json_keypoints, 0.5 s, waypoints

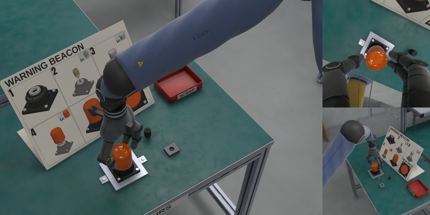R 724 42 93, 0 0 -100, 38 -92 0, 65, tips 0 -45 176, 15 43 178, -15 43 178. Camera 89 351 1080, 54 -38 -75, -58 -81 -1
{"arm": {"points": [723.5, 42.3, 213.1, 707.5, 81.4, 92.9, 740.0, 2.4, 93.2], "thumb": [0.0, -45.0, 176.5], "index": [15.2, 43.0, 177.6], "middle": [-15.2, 42.7, 177.7]}}

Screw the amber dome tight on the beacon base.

{"arm": {"points": [723.5, 42.6, 212.1, 707.8, 78.5, 91.9, 739.5, 5.8, 92.2], "thumb": [0.0, -40.0, 176.5], "index": [15.2, 38.0, 177.6], "middle": [-15.2, 37.7, 177.7]}}
